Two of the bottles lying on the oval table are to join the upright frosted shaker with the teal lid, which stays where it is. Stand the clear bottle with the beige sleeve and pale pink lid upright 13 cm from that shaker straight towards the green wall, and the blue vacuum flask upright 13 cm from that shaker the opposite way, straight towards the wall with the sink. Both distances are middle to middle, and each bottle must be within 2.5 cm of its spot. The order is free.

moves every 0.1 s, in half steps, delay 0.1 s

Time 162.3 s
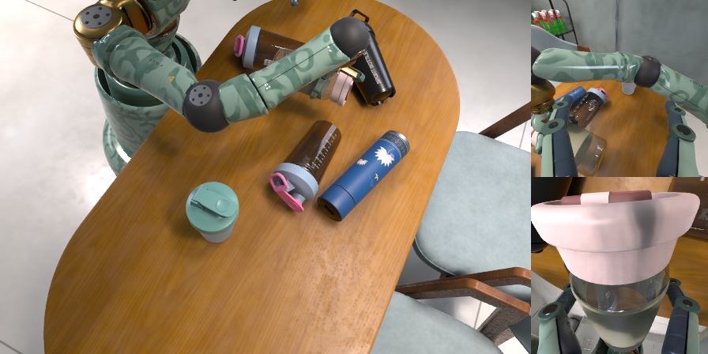C566 R535662376495596528463524410068t500461597i500540597e479639345 L504622385491536407401501510083t500550596i500451597e534651459

R504436424498488465500
R497444416498488465500
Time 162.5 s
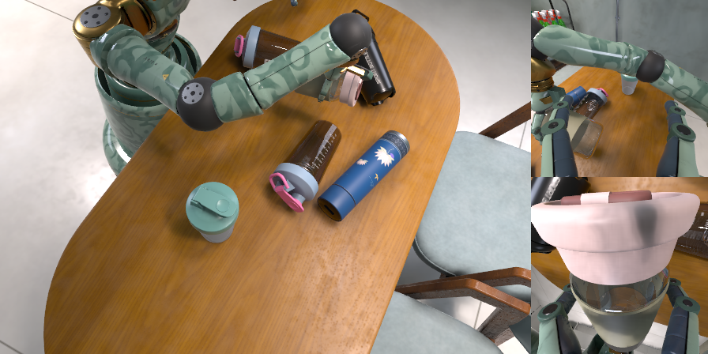C566 R536656370503596527468526409068t500461597i500540597e478638343 L504622385491536407401501510083t500550596i500451597e534651459

R490454413498486465500
R485462415498486465500
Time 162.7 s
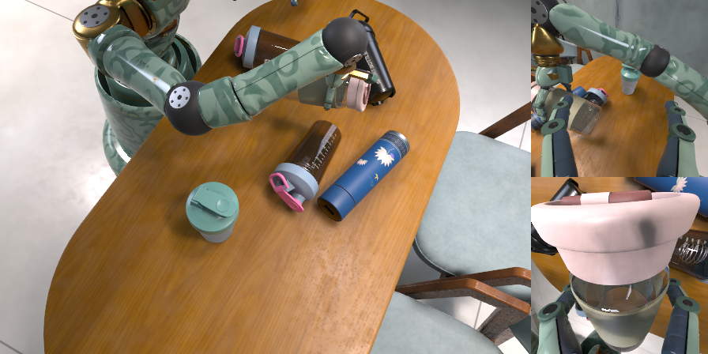C566 R536649359517595527478530407068t500461597i500540597e471636338 L504622385491536407401501510083t500550596i500451597e534651459

R480468414498486465500e449500463
R478474413498488465500
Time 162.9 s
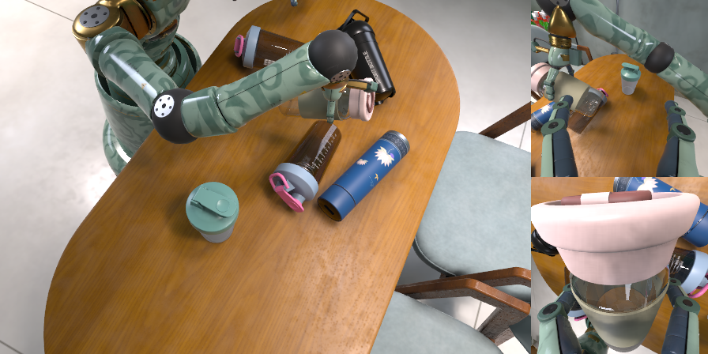C566 R535646349528592527487532406068t500461597i500540597e465636334 L504622385491536407401501510083t500550596i500451597e534651459

R473480415498488465500
R471486416498486465500
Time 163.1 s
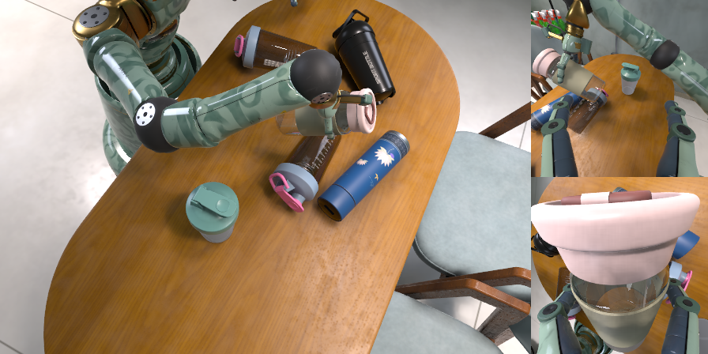C566 R533643340539588528496532405068t500461597i500540597e460637330 L504622385491537407401501510083t500550596i500451597e534651459

R469492418498486465500
R466496420498486465500
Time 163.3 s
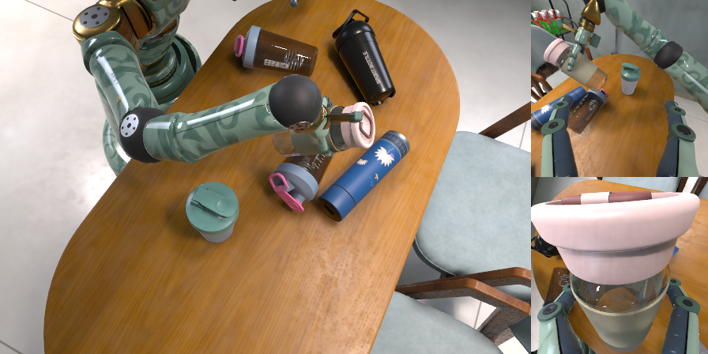C566 R530642330548582530505531405068t500461597i500540597e454640327 L504622385491537407401501510083t500550596i500451597e534651459

R464500421498488465500
R463506425498488465500
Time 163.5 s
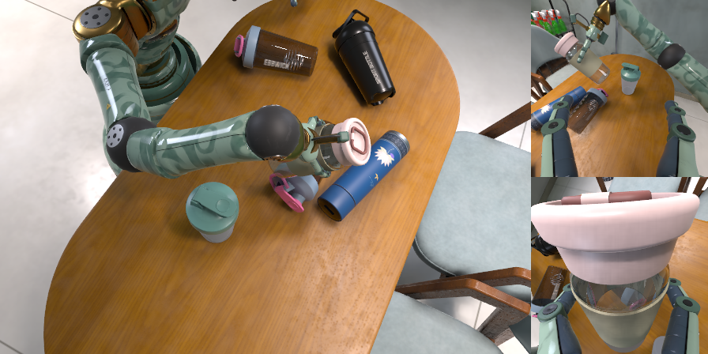C566 R527642323555577531512530405068t500461597i500540597e452641326 L504622385491537407401501510083t500550596i500451597e534651459

R465512431498486465500
R464518435498486465500
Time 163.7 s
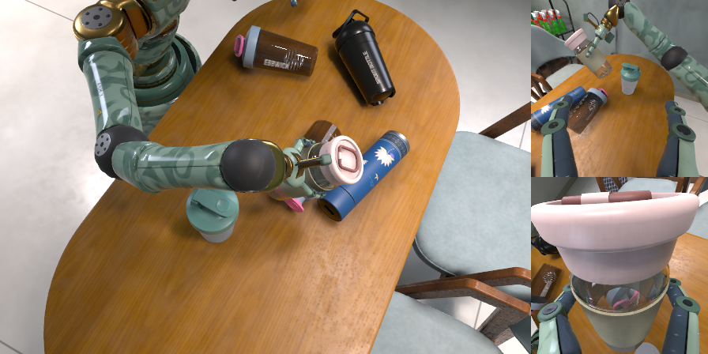C566 R523643313565568534522526406068t500461597i500540597e445646323 L504622385491537407401501510083t500550596i500451597e534651459

R463526439498486465500
R464532446498486465500
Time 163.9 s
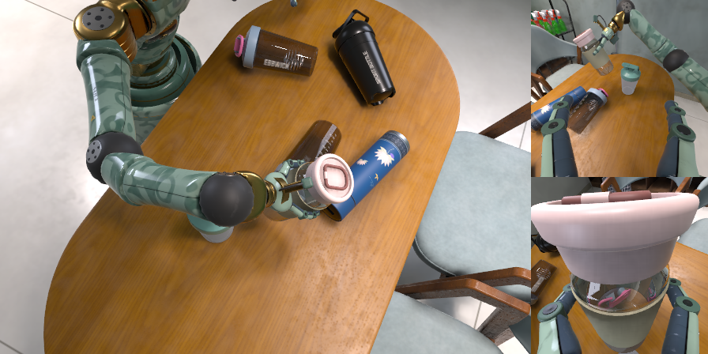C566 R519645306572559537530522407068t500461597i500540597e441649322 L504622385491537407401501510083t500550596i500451597e534651459

R467540454498488465500
R470550463498488465500e482530497
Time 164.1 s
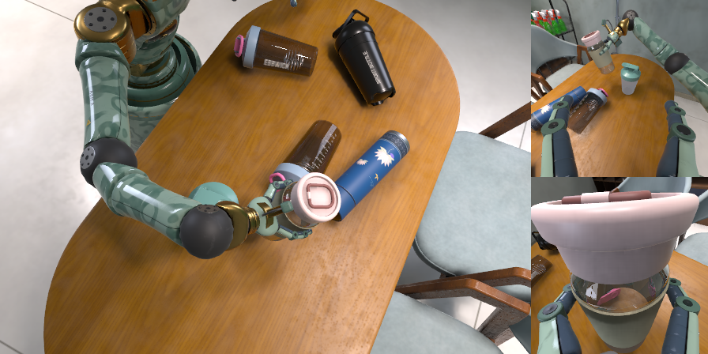C566 R516648301576552540536518408068t500461597i500540597e440651322 L504622385491537407401501510083t500550596i500451597e534651459

R476564474496486465500
R482574483496486465500
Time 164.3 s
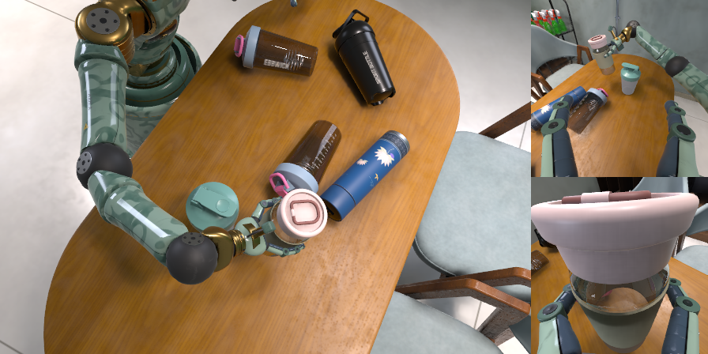C566 R513653297580542543542513410068t500461597i500540597e437654322 L504622385491537407401501510083t500550596i500451597e534651459

R490580496499488471500
R497578508499492480500
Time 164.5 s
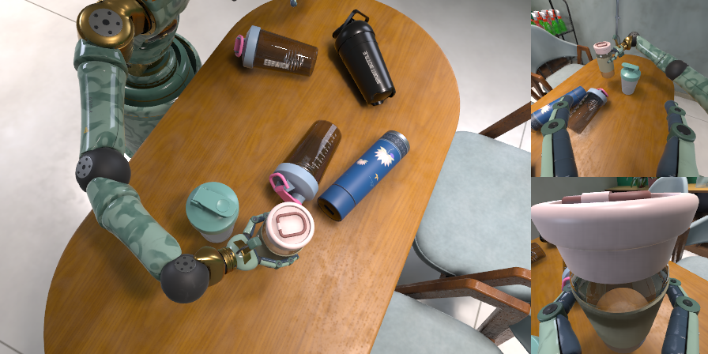C566 R511661294582532547548505412068t500461597i500540597e436659322 L504622385491537407401501510083t500550596i500451597e534651460

R498558510498496488500
R499538506
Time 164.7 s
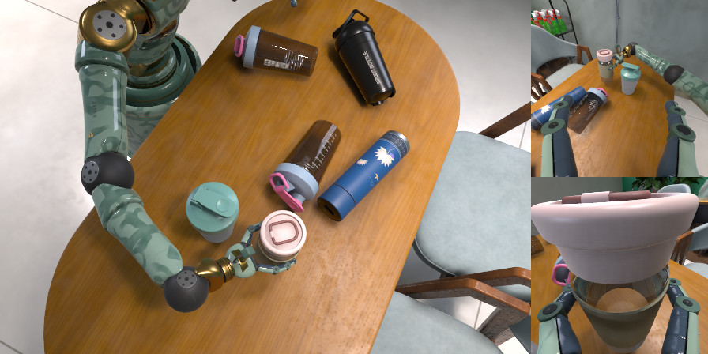C566 R511670294583525550551501414068t500461597i500540597e436664323 L504622385491537407401501510083t500550596i500451597e534651460

R499518504
hold
